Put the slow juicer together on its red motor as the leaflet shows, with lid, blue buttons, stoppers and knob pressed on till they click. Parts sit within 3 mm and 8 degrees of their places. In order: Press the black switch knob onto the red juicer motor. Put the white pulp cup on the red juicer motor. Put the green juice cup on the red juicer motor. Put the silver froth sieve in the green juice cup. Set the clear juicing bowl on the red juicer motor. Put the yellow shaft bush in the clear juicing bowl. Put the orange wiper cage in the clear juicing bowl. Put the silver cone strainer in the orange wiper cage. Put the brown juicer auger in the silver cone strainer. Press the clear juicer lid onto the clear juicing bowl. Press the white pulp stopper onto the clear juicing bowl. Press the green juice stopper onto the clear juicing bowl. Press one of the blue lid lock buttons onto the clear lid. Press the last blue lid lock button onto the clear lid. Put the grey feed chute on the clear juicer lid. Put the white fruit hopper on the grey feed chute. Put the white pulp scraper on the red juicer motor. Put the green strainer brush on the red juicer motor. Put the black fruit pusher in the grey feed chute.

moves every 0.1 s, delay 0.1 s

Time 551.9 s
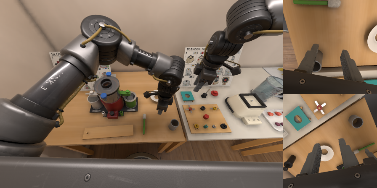C553 R567598329500600500468500405035e620510296 L527633318500600500525500597044e475537321 E501553

B493500439
B494500450
B496500461
L498500501 B497500474
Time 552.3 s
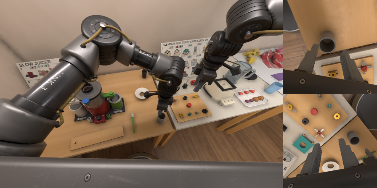C553 R567598330500600500468500405035e619510298 L527633318500600500525500597044e473537322 E501553

R498500501
R497500502 L498500501
hold
hold
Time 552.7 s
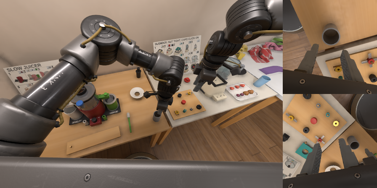C553 R567598330500600500468500405035e617510300 L527633318500600500525500597044e472537321 E501553

hold
hold
L499512500500500500528
L498524501500499500500
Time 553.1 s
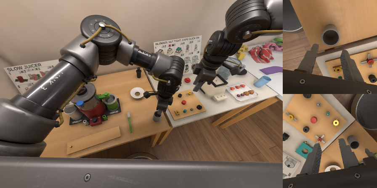C553 R567598330500600500468500405035e617510300 L527633318500600500525500597044e472538322 E501553

L498526501
L499519501
L499510500
hold
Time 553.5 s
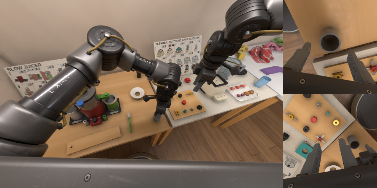C553 R567598330500600500468500405035e617510300 L526643318500600500524500597072e473545322 E501553

hold
hold
L500500500
L500506500
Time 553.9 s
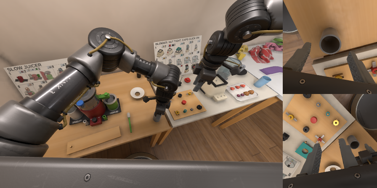C553 R567598330500600500468500405035e617510300 L526643318500600500524500597072e473545322 E501553

L500517500
L499524501
L499524501
L499522501
